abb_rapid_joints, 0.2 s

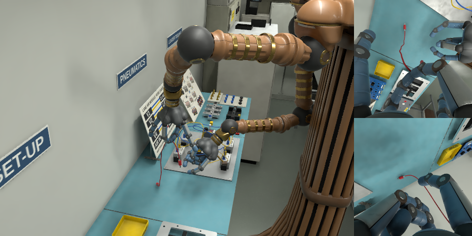R joints 3 -15 -35 106 -4 -46 -6, 527 129 138, 60 43 -67, 55 39 74, 0, tips 0 32 135, 30 0 179, 0 -24 86, -30 0 179. L joints 41 100 -124 114 -94 55 -36, 593 204 319, 0 0 -100, -30 -96 0, 0, tips 0 7 164, 116 0 177, 1 -8 164, -123 0 175. Torso joints 655. Base. Camera 252 1447 1071, 22 -87 -44, -97 -26 2
T_ROB_R: MoveAbsJ [3.0,-14.7,-35.5,106.1,-4.0,-46.1,-6.2], vmax, fine, tool0;
T_ROB_R: g_MoveTo 0.0;
T_ROB_R: Set_thumb [0.0,31.9,135.0];
T_ROB_R: Set_index [29.8,0.1,178.9];
T_ROB_R: Set_middle [0.0,-24.0,86.3];
T_ROB_R: Set_ring [-29.8,0.1,178.9];
T_ROB_L: MoveAbsJ [41.1,100.4,-123.5,113.7,-94.1,55.3,-36.3], vmax, fine, tool0;
T_ROB_L: g_MoveTo 0.0;
T_ROB_L: Set_thumb [0.0,6.7,164.3];
T_ROB_L: Set_index [115.7,0.0,177.2];
T_ROB_L: Set_middle [0.5,-7.5,164.1];
T_ROB_L: Set_ring [-123.0,0.4,174.7];
Set_torso [654.9];
Set_base [0.0,0.0,0.0];

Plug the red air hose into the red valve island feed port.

T_ROB_R: MoveAbsJ [3.3,-10.7,-37.4,98.5,-4.3,-41.9,-2.9], vmax, fine, tool0;
T_ROB_R: Set_thumb [0.0,41.2,109.1];
T_ROB_R: Set_index [29.4,0.1,178.9];
T_ROB_R: Set_middle [0.0,-21.8,101.5];
T_ROB_R: Set_ring [-30.1,0.1,178.8];
T_ROB_L: MoveAbsJ [41.8,101.9,-122.4,115.0,-92.6,56.0,-36.2], vmax, fine, tool0;
T_ROB_L: g_MoveTo 0.2;
T_ROB_L: Set_thumb [0.0,-15.7,142.1];
T_ROB_L: Set_index [115.3,0.0,177.4];
T_ROB_L: Set_middle [-0.3,24.4,131.0];
T_ROB_L: Set_ring [-129.2,0.4,170.5];
Set_base [-0.1,0.0,0.0];
